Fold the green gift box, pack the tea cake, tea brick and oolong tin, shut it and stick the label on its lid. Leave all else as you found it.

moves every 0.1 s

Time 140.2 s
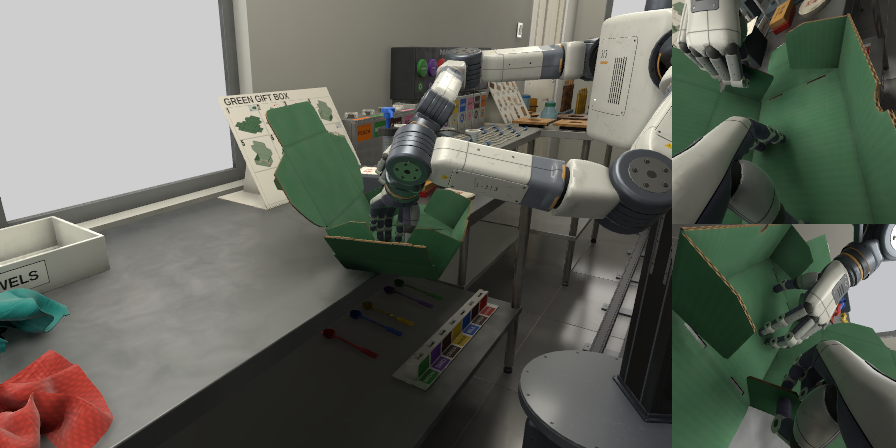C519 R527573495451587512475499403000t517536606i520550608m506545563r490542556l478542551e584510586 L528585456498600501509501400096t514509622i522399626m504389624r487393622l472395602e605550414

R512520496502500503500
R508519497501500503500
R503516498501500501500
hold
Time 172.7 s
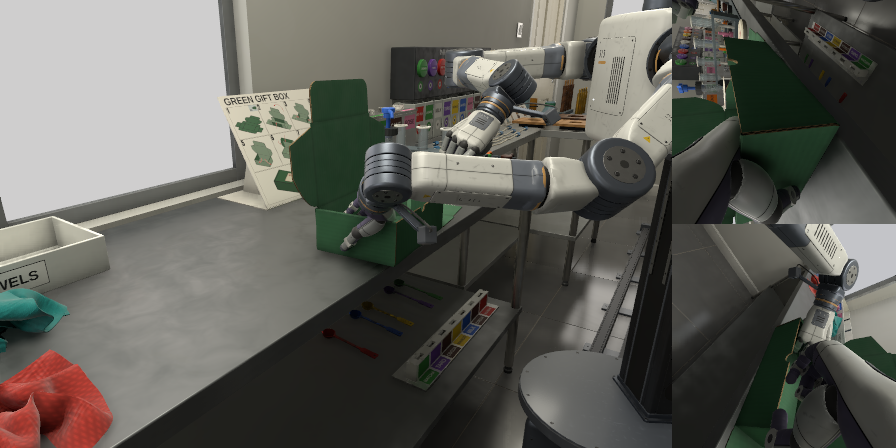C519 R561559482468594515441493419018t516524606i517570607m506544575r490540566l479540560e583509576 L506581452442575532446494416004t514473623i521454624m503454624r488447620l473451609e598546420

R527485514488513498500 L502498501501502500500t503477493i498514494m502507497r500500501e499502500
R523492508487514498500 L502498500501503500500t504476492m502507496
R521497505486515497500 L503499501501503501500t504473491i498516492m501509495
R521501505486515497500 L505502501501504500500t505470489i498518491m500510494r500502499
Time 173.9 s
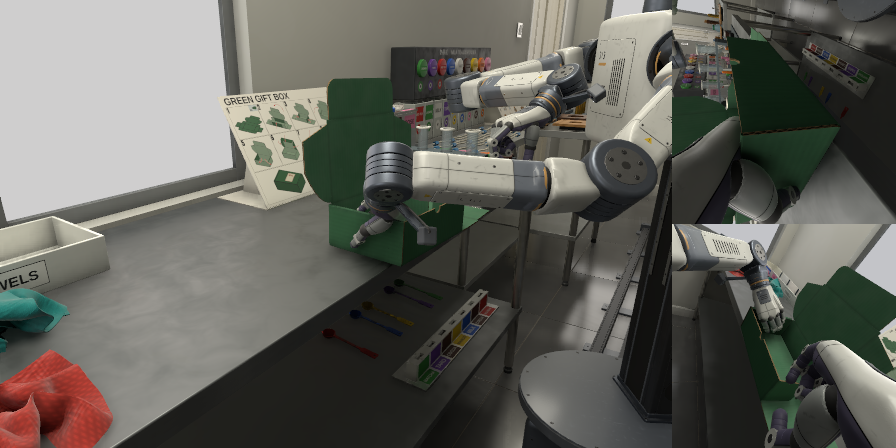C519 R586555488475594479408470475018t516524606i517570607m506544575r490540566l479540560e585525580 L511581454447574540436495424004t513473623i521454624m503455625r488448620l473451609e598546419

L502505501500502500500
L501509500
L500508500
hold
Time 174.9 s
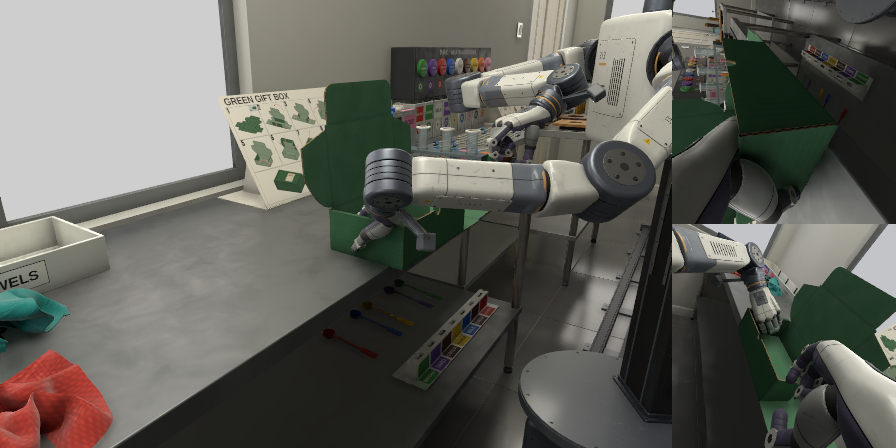C519 R586555488475594479408470475018t516524606i517570607m506544575r490540566l479540560e585525580 L511583454447574541435495424004t514473623i521454624m503455625r488448620l473451609e598547420

L504502490500498500500 B500500492
L505502487500498501500 B500500489
L506502483500497501500 B500500487
L507502481501497500500 B500500485
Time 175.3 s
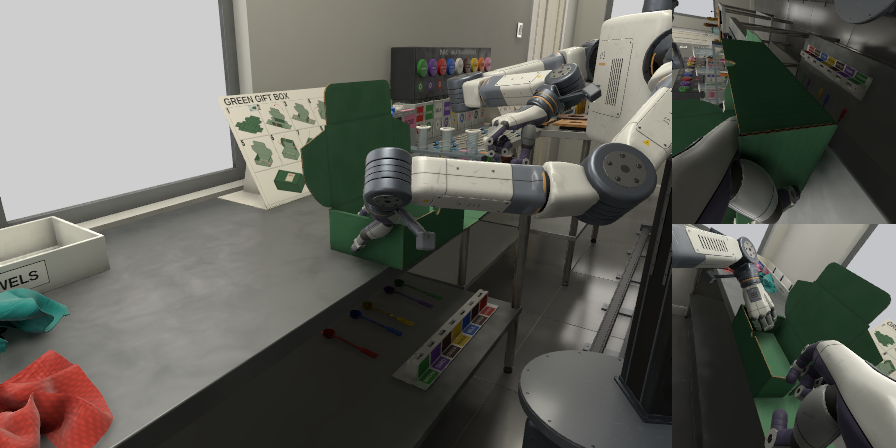C519 R585555492474594480407470478018t516524606i517570607m506544575r490540566l479540560e587525583 L511583454447575540435495424003t514473623i521454624m503455624r488448620l473451609e598547419

L508502478501496500500 B500500483
L509502476500496501500 B500500481
L510502475500496501500 B500500480
L510502474501496500500 B500500479
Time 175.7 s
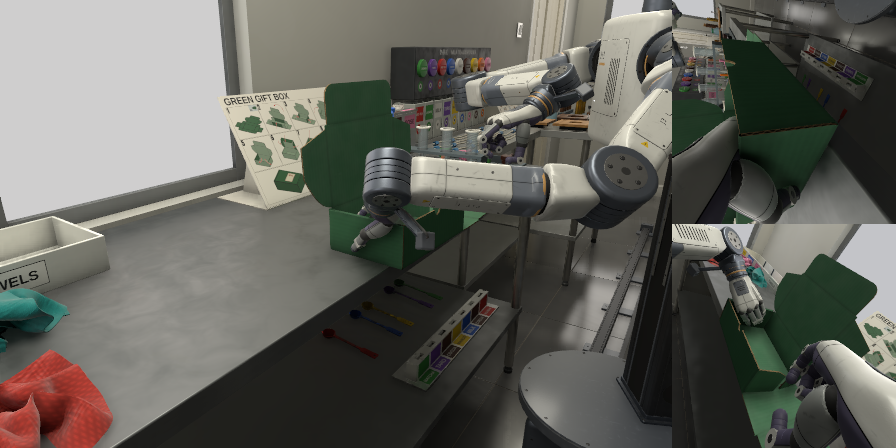C519 R583555497473594481406470484018t516524606i517570607m506544575r490540566l479540560e591525588 L511583454447575541434495425003t514473623i521454624m503455624r488448620l473451609e598548417

L511502472501495500500 B500500478
L511502472500495501500 B500500477
L511502471500495501500 B500500477
L511502471501495500500 B500500477
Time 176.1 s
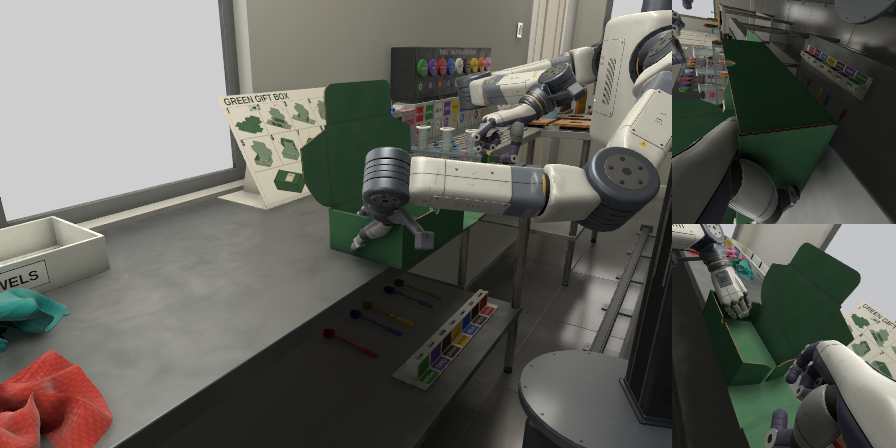C519 R582555504472594483405470491018t516524606i517570607m506544575r490540566l479540560e596525594 L511583455447575541434495425003t514473623i521454624m503455624r488448620l473451609e597548416

L511502470501495500500 B500500477
L511502471500495501500 B500500477
L511502472500495501500t503470489m502511494e519495479 B500500478
L510502474500495500500 B500500479
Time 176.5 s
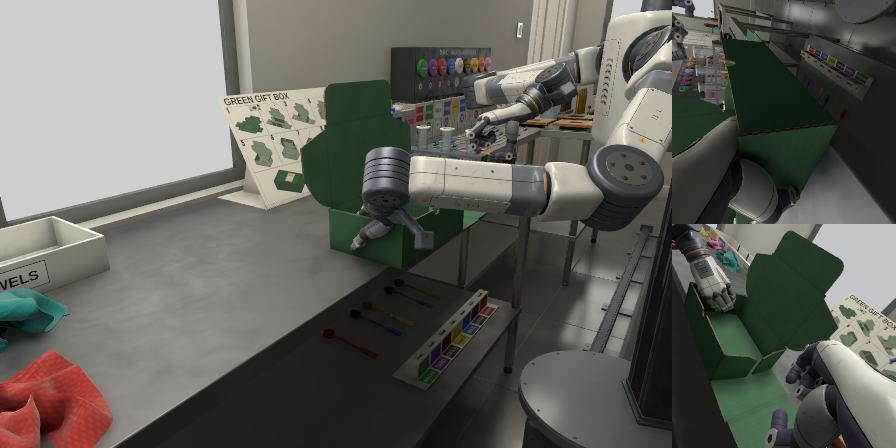C519 R582555511471594485405470497018t516524606i517570607m506544575r490540566l479540560e602525600 L511583455447575541435495425004t514473623i521454624m504455625r488448620l473451609e597547414

L510502474501496500500 B500500480
L509502476501496501500 B500500481
L508502479500496501500 B500500483
L507502481500497500500 B500500485
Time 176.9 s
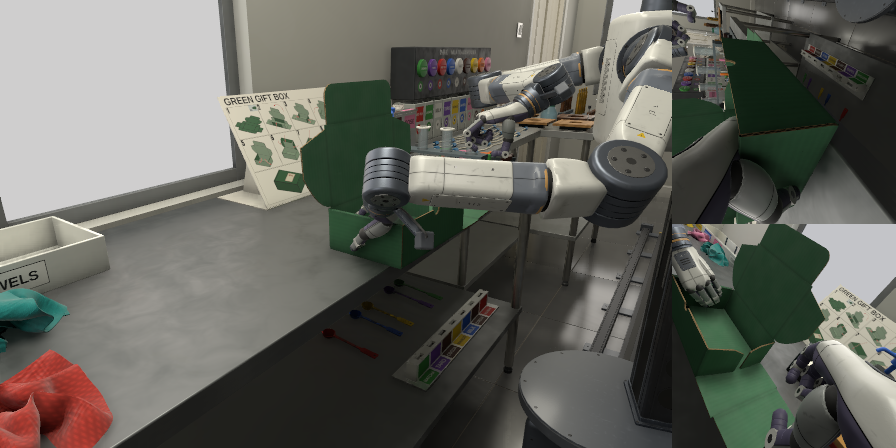C519 R581555517470594487405470502018t516524606i517570607m506544575r490540566l479540560e607525604 L511583455447574541435495424004t514473623i521454624m505455625r488448620l473451609e598545412

L506502483500498500500 B500500487
L505502486500498500500 B500500490
L504502489500498500500 B500500492
L503502492 B500500494
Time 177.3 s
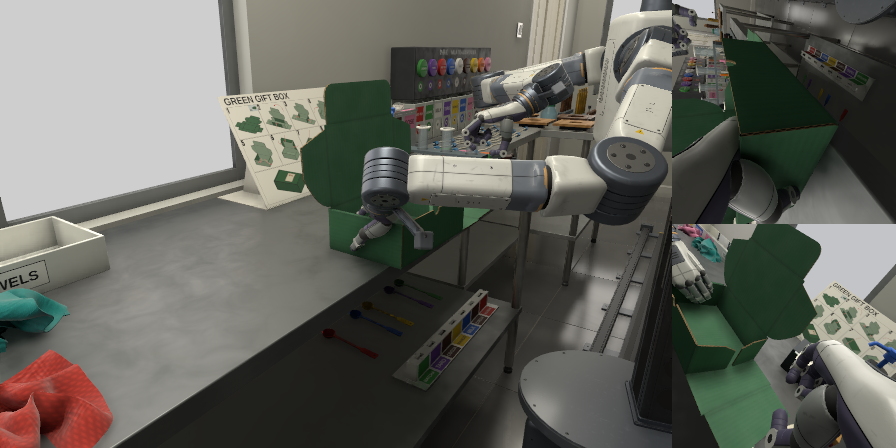C519 R581555520470594488405470505018t516524606i517570607m506544575r490540566l479540560e610525607 L511583455448575541434495425004t514473623i521454624m505455625r488448620l473451609e597544412

L502502495 B500500496
Li497516492m501511493
L500502499
hold
hold
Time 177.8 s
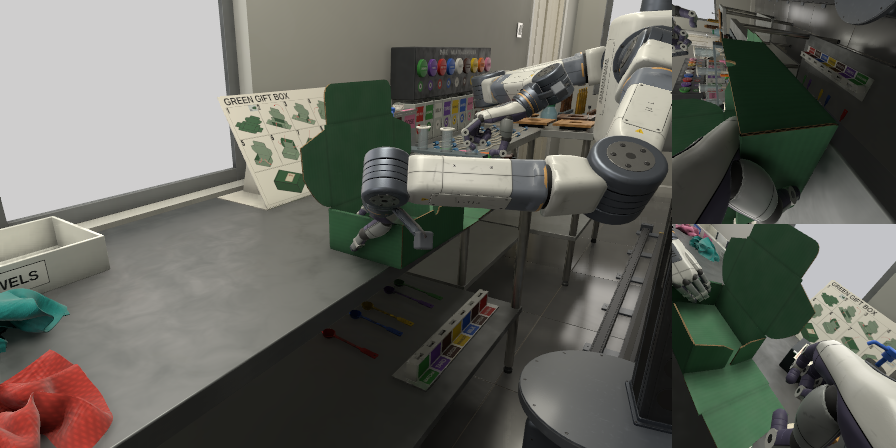C519 R581555520470594488405470506018t516524606i517570607m506544575r490540566l479540560e610525607 L511583455448575541434495425004t514473623i522454624m503455625r488448620l473451609e597544412

L500500500
Rt501499502i500502504m500500501
Rt501493511i499510513m499501515r500499506l500499502
Rt503480517i501523517m498519539r499503529l502496516
Rt499471514i503529511m498543546r497530552l498514541
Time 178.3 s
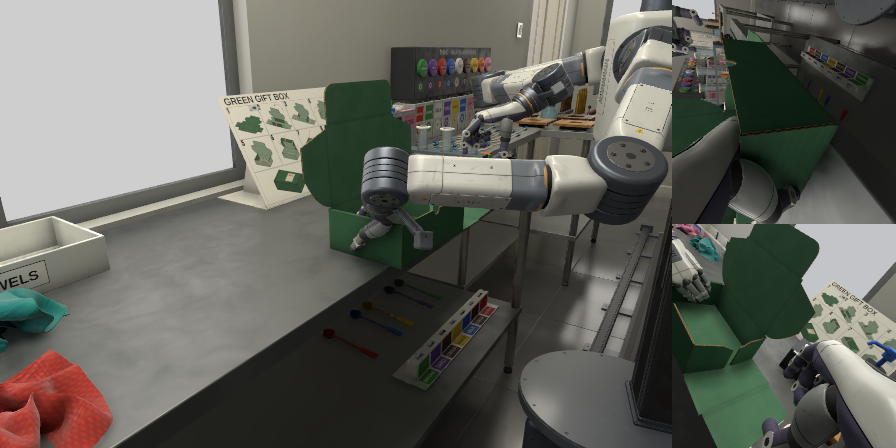C519 R581555520470594488405470506046t519509622i517590624m505552605r489539587l480536571e610525607 L511583455448575541434495425004t514473623i522454624m503455625r488448620l473451609e597544412

Rt498474505i505519503m499552531r498565545l493549544
Rm500538511r499561522l490563524 Lm502512492
Rt498493498i502504499m500522500l495543502
Rm500512499r500512498l500521493
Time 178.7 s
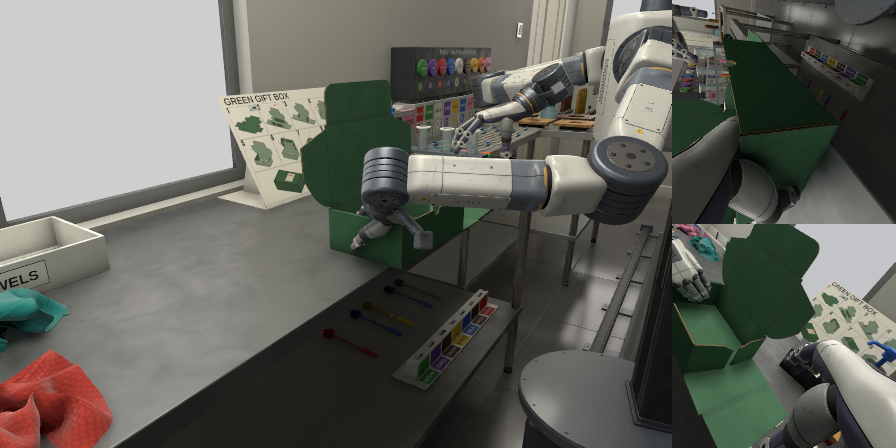C519 R581555520470594488405470506096t515489623i521605624m504602625r488604622l471596606e610525607 L511583455448575541434495425004t514473623i522454624m504455624r488448620l473451609e597544412

Rl501508496
hold
Rl500503498
hold
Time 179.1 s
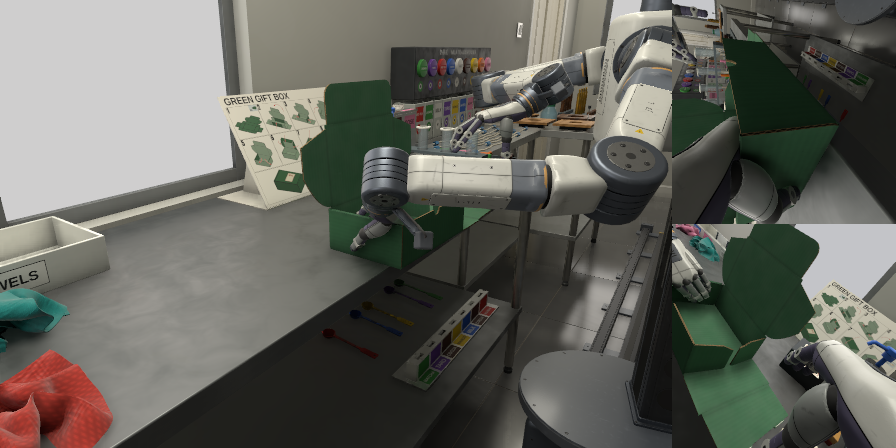C519 R581555520470594488405470506096t515488623i521606624m504606625r488607622l472603603e610525607 L511583455448575541434495425003t514473623i522454624m504455624r488448620l473451609e597544412

R500498500t500511501i500492501m500493500r500494500l500496502 L500502500
R502485502t500517501i500485501m500487500r500488500l500489505 L500509500
R505472505t500515501i500486500m500487500r500488500l500490505 L500515500
R512476515500502500500t500506500i500495500m500489500r500488500 L499516499503500497500
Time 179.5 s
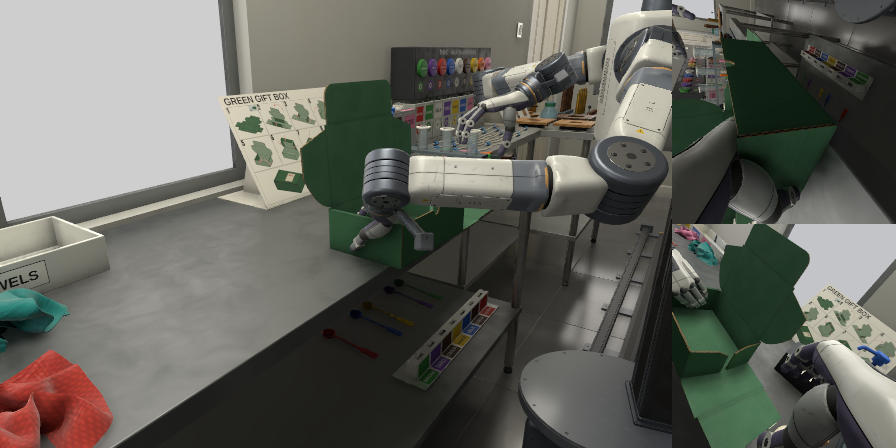C519 R583548522469594488405470506073t515504624i521590625m504593625r488594622l473591609e610523608 L511583455447574541434495425003t513473623i522455624m504455624r488448620l473451609e597544412

R518490524500503499500t500503500i500496500m500495500r500495500e507496516 L498515498507500494500t505469488i497517491m501508495
R517503529500504499500t500503500m500500501r500496500e511500523 L498514497509501492500
R510511526501503499500t500509500i500494500m500500501 L497514497510501492500
R492518516501502499500t500501500i500499500m500498500 L497514498511501492500
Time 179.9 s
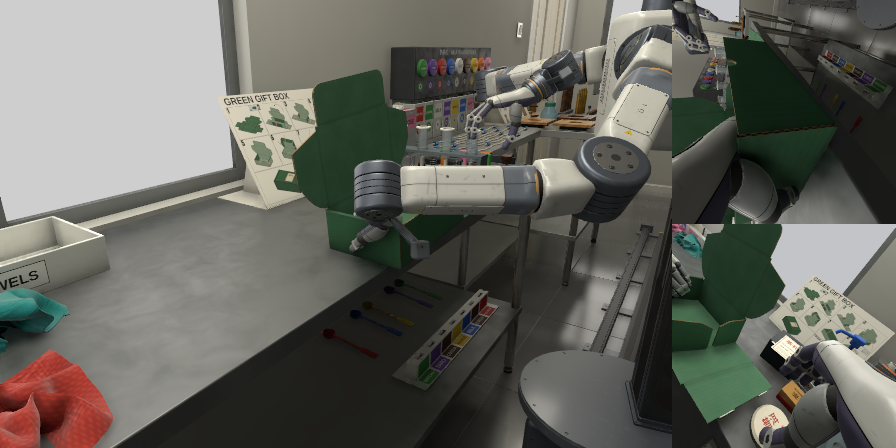C519 R590549533469595489405470510063t515510624i521586625m504590626r488589622l473590609e614522616 L511583454454574549435510425003t512473623i521455624m503455624r488448620l473451609e593545416

R476520505t500498500 L498514498511501492500
R477515499 L498514498511501491500
R488506498 L498514498511501491500
R496501498 L498514498511501492500
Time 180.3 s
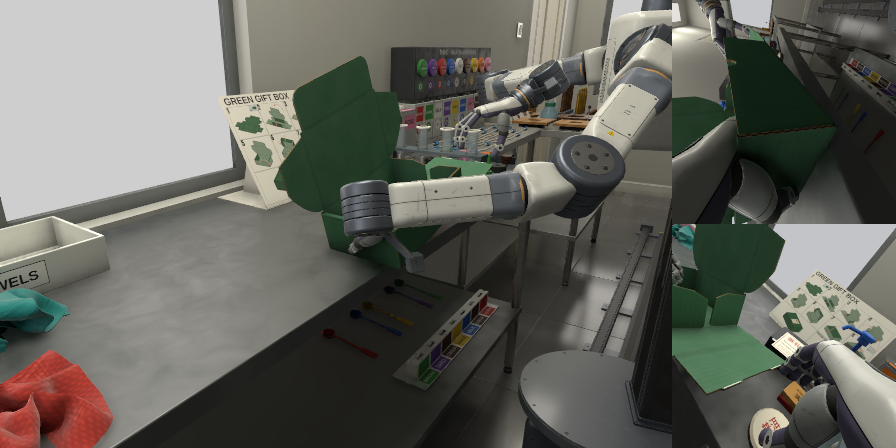C519 R584554533470595490405471511066t515506624i521587625m504588625r488589622l473590609e616525618 L510583453462572559437526427003t512473623i521454624m503454624r488448620l473451609e588545421

L498515499510501493500
L499515500507500495500
L500514501504500497500
hold
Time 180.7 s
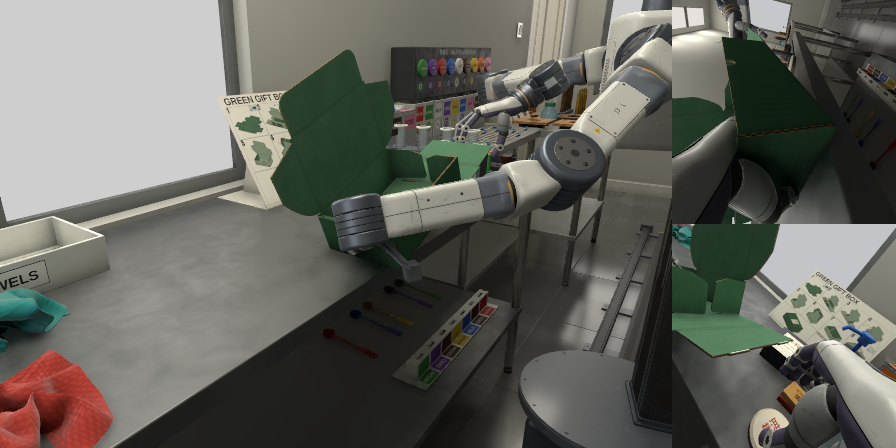C519 R584554533469595490405470511066t515506624i521587625m504588625r488589622l473590609e616525618 L510582453466570564438535429003t512472623i521454624m503454624r488448620l473451609e583544426

hold
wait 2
R497501498
R496501498
R496501498
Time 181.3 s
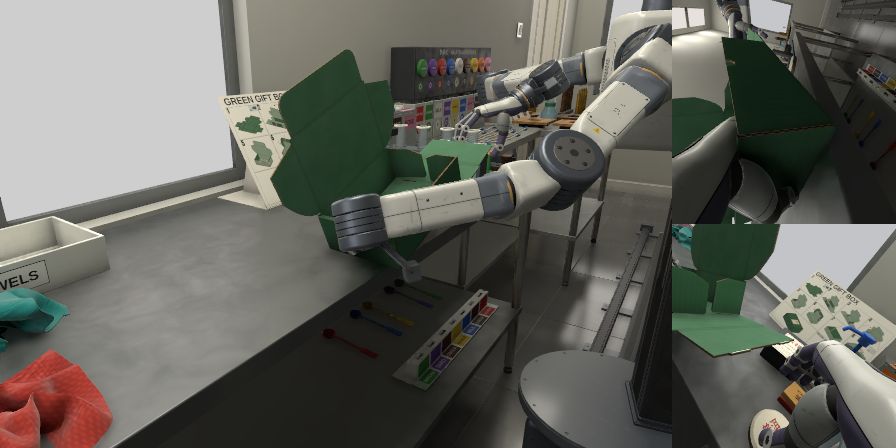C519 R583554533469595490405470511066t515506624i521587625m504588625r488589622l473590609e616525618 L510583453467569564438535430003t512472623i521454624m503454624r488448620l473451609e583544426

hold
hold
R496510497 L501515502
R494518493500501500500e498507494
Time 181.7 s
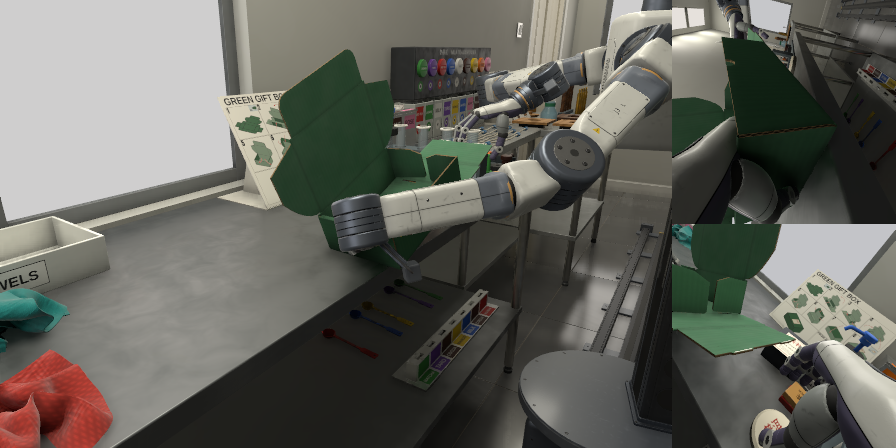C519 R583556532469595490405471511066t515506624i521587625m504588625r488589622l473590609e616525618 L510583453466569564438535430003t512473623i521454624m503454624r488448620l473451609e583544426

R492520489
R489515486
R486509484 L501516502
R485504484
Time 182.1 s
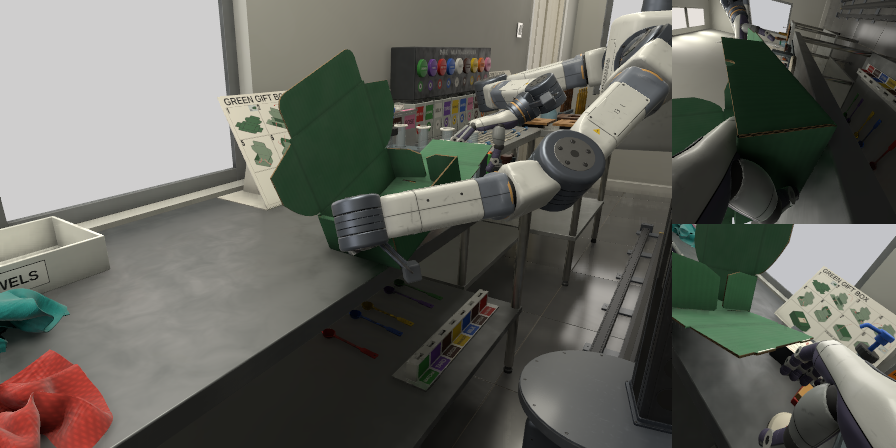C519 R579561527469595490405470512066t515506624i521587625m504588625r488589622l473590609e614528613 L510583453466569564438535429003t512472623i521454624m503454624r488448620l473451609e583544426

R488495487 L501516502500500500500
R492489492 L502516503499500501500
R495491497501499501500 L502516503497500503500
R497499500501498502500e500494503 L502516504494500505500
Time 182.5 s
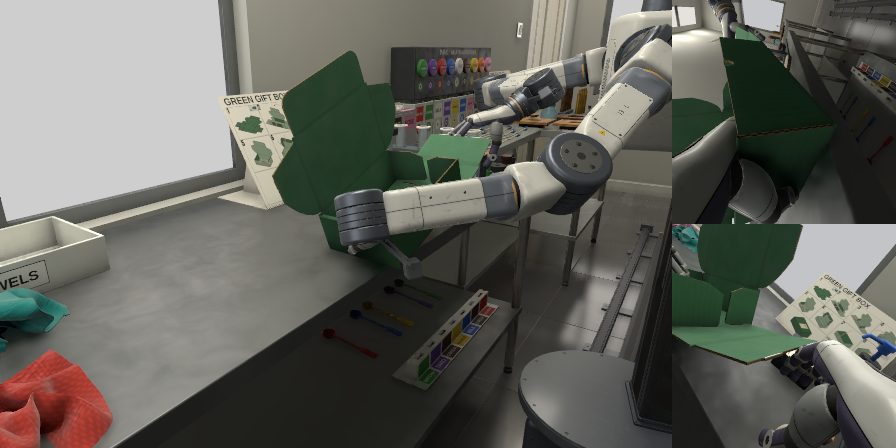C519 R577558524468594490405469511066t515506624i521587625m504588625r488589622l473590609e612527610 L510583453464571561437529428003t512472623i521454624m503454624r488448620l473451609e585545424

R498508501501498502500 L503517504492500507500
R498512500501498502500i500501500 L503517505490500509500
R497516499501498501500 L503518505489500510500
R496518498501498501500 L503518504488500511500
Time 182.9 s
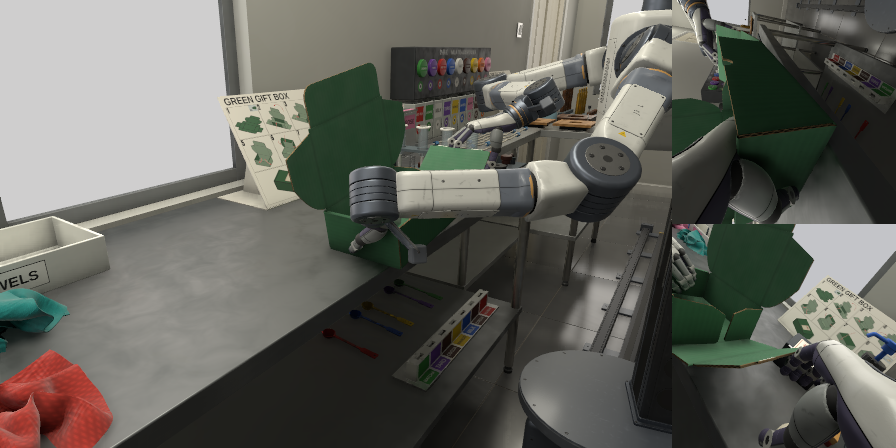C519 R577562525466594491406467508066t515506624i521587625m504588625r488589622l473590609e613528611 L511583454455574549434509425003t512473623i521454624m503454624r488448620l473451609e591546418

R495518497501498501500 L503519504488500510500e519500483
R493515495501498501500 L502519504488500510500
R490506490501497502500 L502519503490500509500
R487498488501497503500e495495492 L501519501494500506500
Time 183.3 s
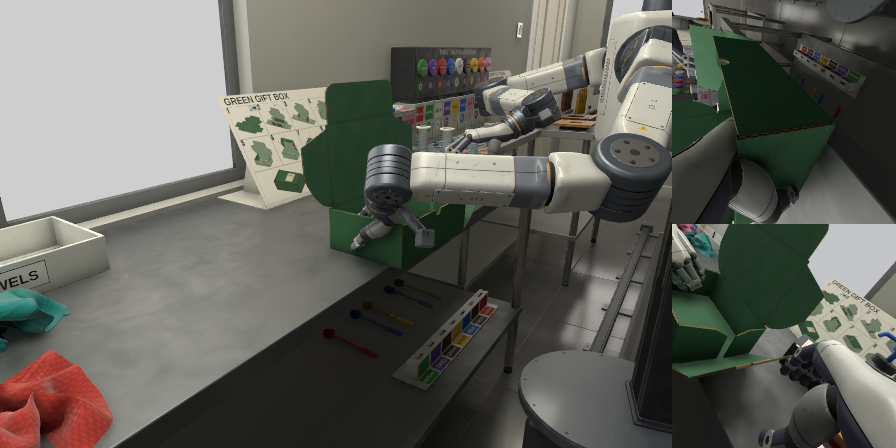C519 R575566522464593490407464504066t515506624i520587625m504588625r488589622l473590609e613530610 L511584455445574538434489426003t512472623i521454624m503454624r488448620l473451609e598543411

R490496491e495493494 L500518501497500503500
Ri501501500
hold
hold
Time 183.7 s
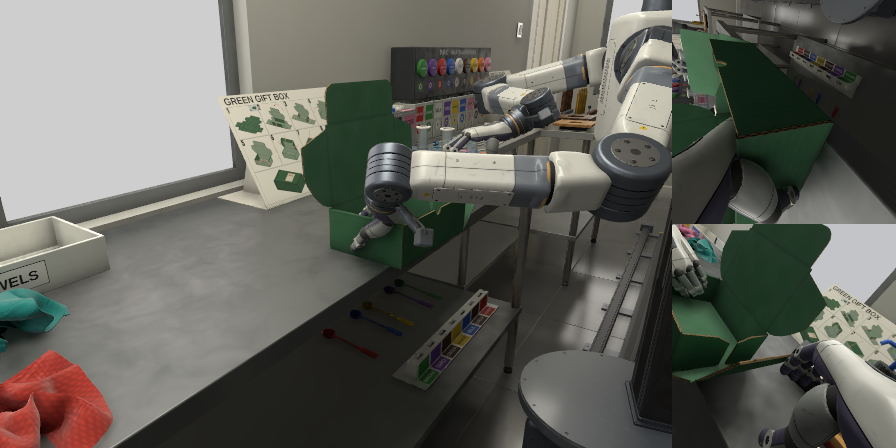C519 R573565521462592490407463503067t515506624i521588625m504588625r488589622l473590609e612529609 L511584455445574538433488427003t513472623i521453624m503455624r488448620l473451609e598543411

R489493491502498501500 L500517501
R482485484503495503500 L500516501
R478482479503495504500 L500515501500498500500
R479486478502495504500 L500514501
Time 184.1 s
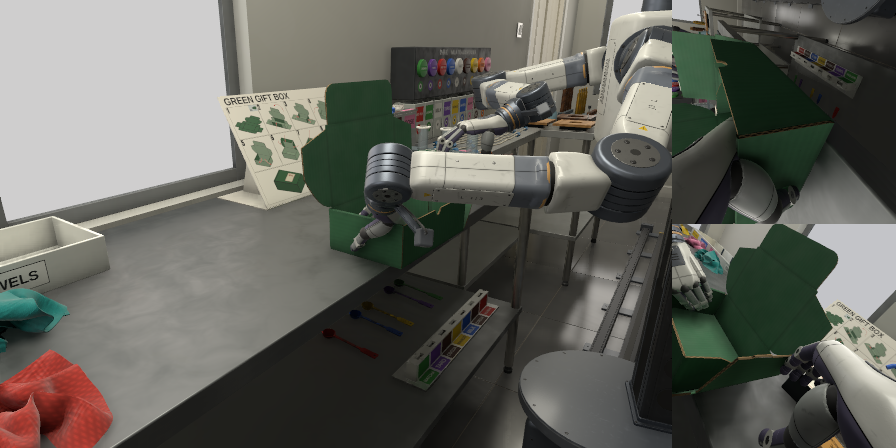C519 R567559515459591491409459497066t515506624i521588625m504588625r488589622l473590609e610525605 L511584455445574538433488427003t513473623i521454624m503455624r488448620l473451609e598543411

R478489478502496504500 L500514501500498500500
R479492478502496504500e496506483 L500513501500498500500
R479495479502496504500e499516482 L500512501
R481499480502497503500e500518483 L500511501500499500500
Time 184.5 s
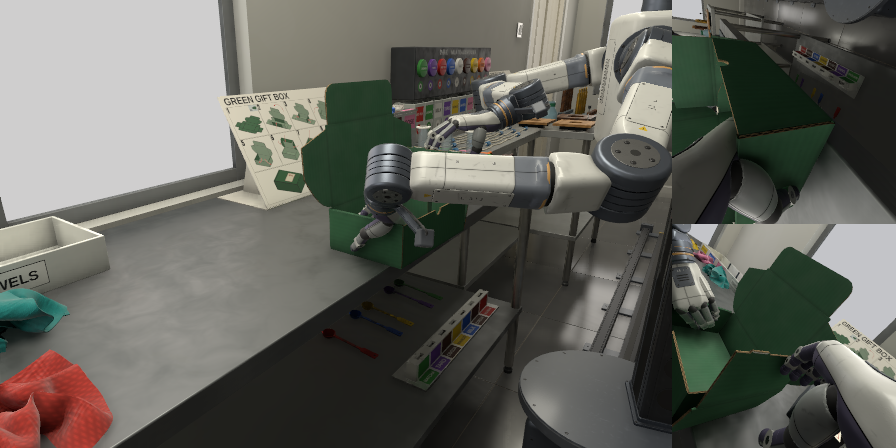C519 R559556506455589491412454491066t515506624i521587625m504588625r488589622l473590609e608527598 L511584455445574538434489426003t513473623i521454624m503455624r488448620l473451609e598543411

R487500487502498502500e500511488 L500511501500499500500
hold
hold
hold
